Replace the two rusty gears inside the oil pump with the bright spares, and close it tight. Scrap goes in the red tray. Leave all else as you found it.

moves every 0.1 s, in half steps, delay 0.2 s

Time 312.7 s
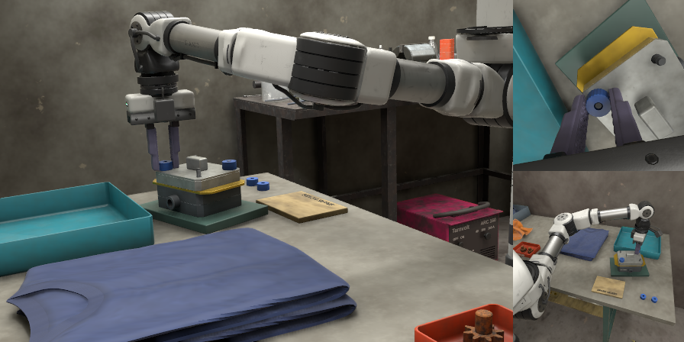C513 R458560535500600501598500522023e524515474

R501500498499612502500
R501500498499612502500
R501500498499612502500
R501500498499612502500e500498500
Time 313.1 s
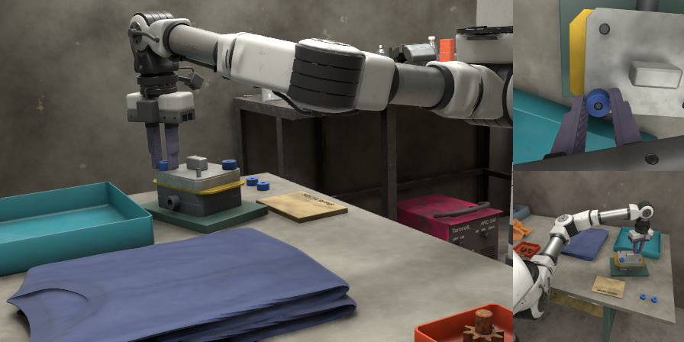C513 R459560535501600501582500442023e523517474

R501500498499612502500e504488498
R501500498499604502511
R501500498499566502500
R501500498499526502500
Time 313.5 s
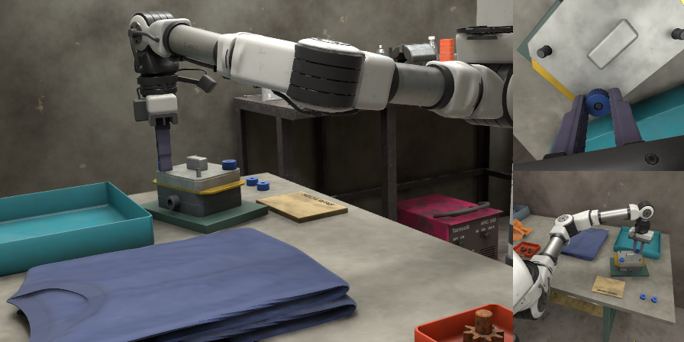C513 R459560535500600500513500401023e523517474

hold
hold
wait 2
R500500500501452498500
R500500500501406498500
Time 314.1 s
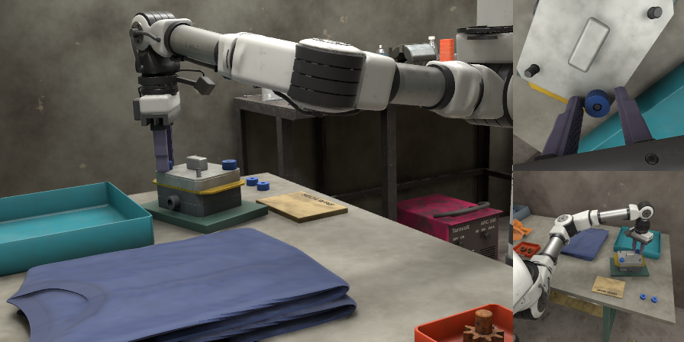C513 R459560535500600500493500400034e523517473

R500500500500390500500
R500500500500388500500
R500500500500388500500
R500500500501388498500
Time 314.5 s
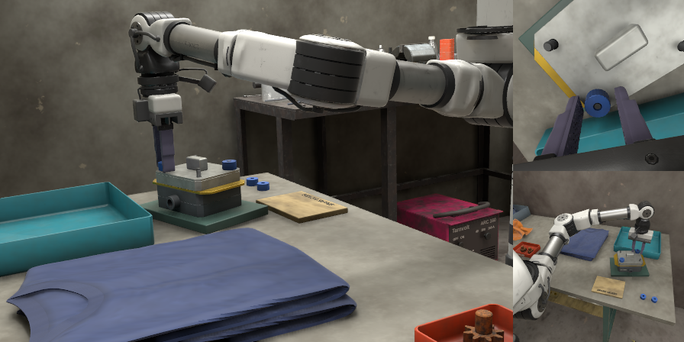C513 R459560535500600500545500411034e524516474

R500500500503388499500
R500500500500388500500
R500500500500388500500
R499500502500388500500
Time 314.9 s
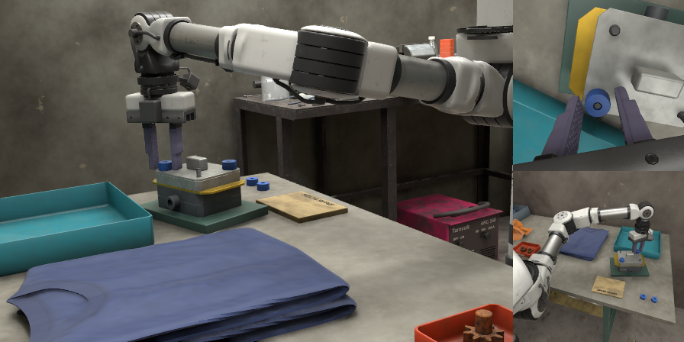C513 R459560535500600500597500474034e524513474

R500500500500388500500
R500500500502388501500
R500500500502388501500
R500500500501388498500
